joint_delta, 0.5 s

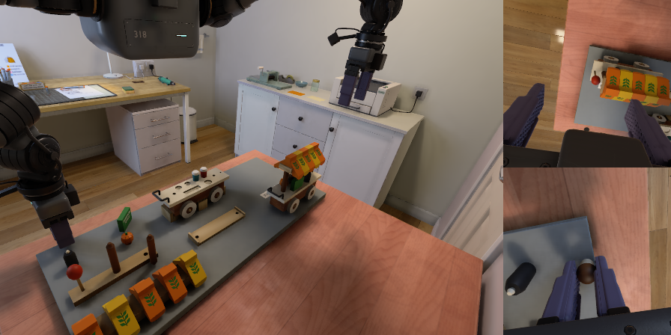R joints 87 78 -125 117 -56 -17 35, 304 -409 42, 0 0 -100, -100 2 0, 20. L joints 120 22 -129 71 -74 34 135, 604 238 331, 0 0 -100, 0 -100 0, 94. Torso joints 624. Base. Camera 839 -454 486, -54 67 -51, 74 66 9

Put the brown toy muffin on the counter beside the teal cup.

R529505528542439508547480 L500500500499500500499500 B500500500
